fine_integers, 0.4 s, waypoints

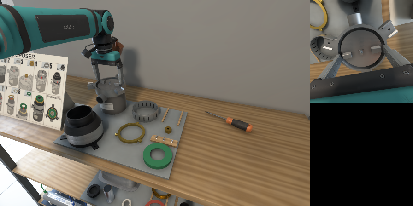R 817 11 164, 0 0 -100, 4 100 0, 106. Base. Camera 257 -358 461, 80 23 -55, 28 -96 0
81656,1124,16364,-700,-31387,58,10564,0,0,0

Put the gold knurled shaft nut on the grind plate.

81611,1109,18773,-704,-31393,74,10564,3,0,-1
